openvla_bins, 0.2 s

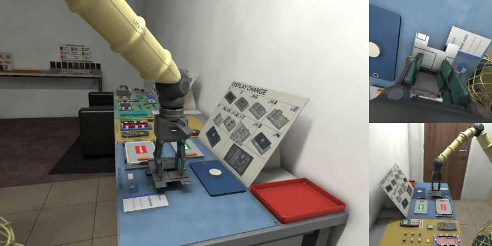R -42 122 622, -6 95 30, -95 4 -30, 43. Base. Camera 354, 5 -96 -29

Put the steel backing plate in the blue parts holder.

146 137 100 128 128 128 76 128 128 128
